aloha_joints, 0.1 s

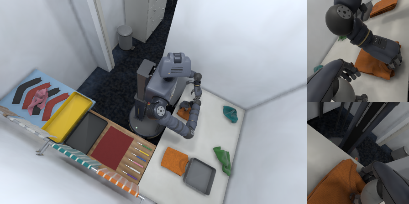R joints 60 1 -99 87 83 -79 -90, 311 79 799, 24 -2 -97, -97 6 -24, 25, tips 15 24 124, 21 65 126, 4 63 125, -12 66 121, -28 63 109. L joints -17 29 5 137 48 -83 -23, 340 212 894, 0 0 -100, -70 72 0, 46, tips 15 -16 124, 21 -77 125, 4 -77 125, -13 -77 122, -28 -80 109. Torso joints 748. Base. Camera 73 -525 2085, -5 39 -92, 91 40 12
[-0.291, 0.498, 0.079, 2.393, 0.834, -1.443, -0.408, 0.48, 0.015, -0.016, 0.124, 0.021, -0.077, 0.125, 0.004, -0.077, 0.125, -0.013, -0.077, 0.122, -0.028, -0.080, 0.109, 1.041, 0.026, -1.732, 1.515, 1.455, -1.374, -1.572, 0.26, 0.015, 0.024, 0.124, 0.021, 0.065, 0.126, 0.004, 0.063, 0.125, -0.012, 0.066, 0.121, -0.028, 0.063, 0.109, 0.748, 0.000, 0.000, 0.000]

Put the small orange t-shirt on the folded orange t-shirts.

[-0.289, 0.498, 0.078, 2.392, 0.835, -1.443, -0.408, 0.48, 0.015, -0.016, 0.124, 0.021, -0.077, 0.125, 0.004, -0.077, 0.125, -0.013, -0.078, 0.122, -0.028, -0.080, 0.109, 1.050, 0.021, -1.747, 1.529, 1.417, -1.367, -1.541, 0.15, 0.015, 0.030, 0.124, 0.021, 0.059, 0.126, 0.004, 0.058, 0.125, -0.012, 0.062, 0.121, -0.028, 0.058, 0.109, 0.748, 0.000, 0.000, 0.000]
